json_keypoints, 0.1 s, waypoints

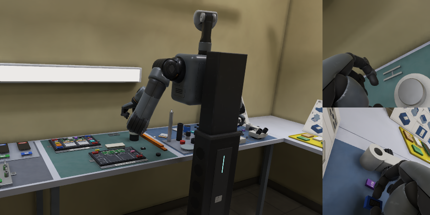R 349 -703 36, 0 0 -100, -46 -89 0, 5, tips 17 30 107, 25 59 109, 6 45 64, -14 42 56. L 450 207 137, 3 10 -99, -95 -30 -6, 18, tips 17 -23 108, 26 -71 109, 6 -43 75, -13 -40 66. Base. Camera -1025 972 588, 81 -55 -21, -55 -83 8
{"right": {"points": [349.8, -703.0, 156.2, 355.1, -691.6, 36.2, 343.3, -714.1, 36.3], "thumb": [17.5, 29.9, 107.3], "index": [25.0, 58.8, 109.2], "middle": [5.6, 44.9, 63.8], "ring": [-13.5, 42.2, 56.5]}, "left": {"points": [446.1, 195.9, 256.4, 432.4, 201.8, 135.8, 468.1, 212.9, 138.1], "thumb": [16.8, -22.9, 107.8], "index": [26.1, -70.5, 109.4], "middle": [5.6, -43.4, 75.0], "ring": [-13.1, -40.3, 66.3]}, "base": [0.0, 0.0, 0.000]}

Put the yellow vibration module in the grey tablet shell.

{"right": {"points": [349.9, -703.1, 156.2, 353.9, -694.1, 36.2, 344.6, -711.8, 36.2], "thumb": [18.5, 36.7, 104.8], "index": [25.0, 52.0, 105.6], "middle": [5.6, 44.9, 63.6], "ring": [-13.3, 41.5, 56.9]}, "left": {"points": [437.6, 231.5, 245.0, 421.7, 237.0, 124.8, 453.7, 256.0, 127.2], "thumb": [16.9, -23.5, 107.8], "index": [25.9, -70.6, 109.4], "middle": [5.6, -43.4, 74.3], "ring": [-13.3, -40.4, 66.0]}, "base": [0.0, 0.0, -0.001]}
